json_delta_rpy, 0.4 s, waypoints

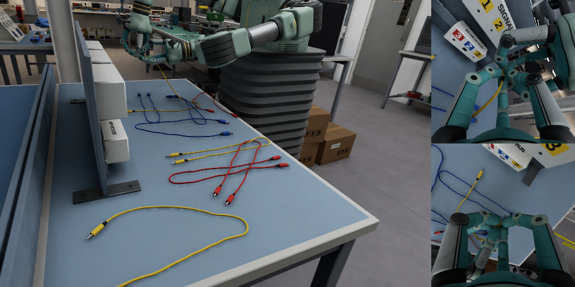R 582 -65 186, 20 -2 -98, 1 -100 2, 4, tips 0 -14 132, 5 4 132, -9 6 131. L 555 -57 191, 96 -21 -16, 15 -4 99, 4, tips 0 10 146, 9 -5 146, -9 -6 146. Base. Camera 766 1017 384, -41 -79 -46, -90 42 8

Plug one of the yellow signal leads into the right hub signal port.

{"right": {"position": {"x": 0.1, "y": 0.1, "z": 0.2}, "grip": 0.08, "thumb": {"thumb_x": 0.0, "thumb_y": -3.9, "thumb_z": 0.4}, "index": {"index_x": 3.7, "index_y": 2.0, "index_z": 0.4}, "middle": {"middle_x": -3.6, "middle_y": 1.9, "middle_z": 0.3}}, "left": {"position": {"x": -0.2, "y": -0.2, "z": -0.1}, "rotation": {"roll": 0.0, "pitch": 0.1, "yaw": 0.0}, "grip": 0.00, "thumb": {"thumb_x": 0.0, "thumb_y": -13.9, "thumb_z": -7.5}, "index": {"index_x": -16.1, "index_y": 9.6, "index_z": -11.1}, "middle": {"middle_x": 15.8, "middle_y": 10.9, "middle_z": -11.2}}}
